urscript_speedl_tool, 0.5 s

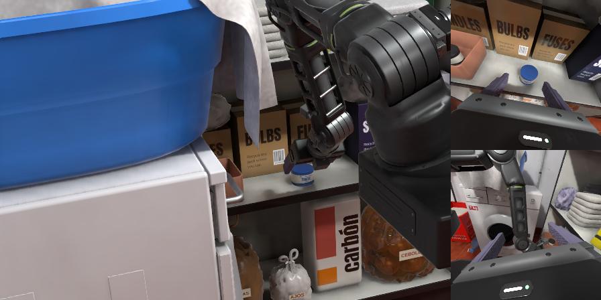R 288 408 1511, -94 27 -22, -30 -33 89, 110. L 135 716 1672, -17 63 75, 98 0 22, 86. Camera 790, -3 37 93, 100 8 0

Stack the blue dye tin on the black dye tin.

speedl(in_tool([0.000, 0.000, 0.000, 0.00, 0.00, 0.00]), a=5) # right
rq_move(0) # right
speedl(in_tool([0.007, 0.008, 0.071, -0.01, 0.00, 0.01]), a=5) # left
rq_move(56) # left
